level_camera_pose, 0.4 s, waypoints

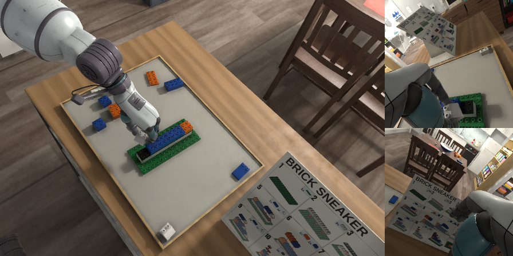R 212 483 -16, 0 100 0, 82 0 57, 119, tips 21 -14 152, 30 130 154, 6 130 155. L -55 752 413, 4 100 0, -89 3 46, 13, tips 21 -34 153, 23 -80 154, 9 -56 79. Base. Camera 848, 10 85 51, 99 -12 0
R553621246500600500582500557119t500500500i500500500m500500500 L486688353504600500411503546013t500500500i500500500m500500500 B500500500

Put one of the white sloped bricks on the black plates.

L487690345502600497435504576000t503476493i504523492m500501501
